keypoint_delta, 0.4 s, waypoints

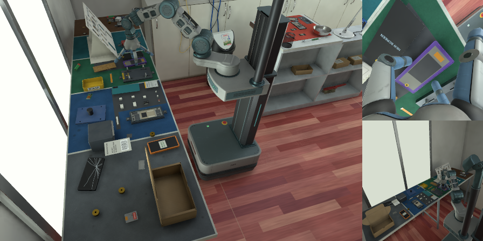R -320 903 1470, 0 100 0, 35 0 -94, 75, tips 0 -47 157, 124 0 138, 0 47 158, -124 0 138. Base. Camera 933, 0 71 70, 100 0 0

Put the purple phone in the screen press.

R500500500506500485494500515t500508500i500500499m500491500r500500499
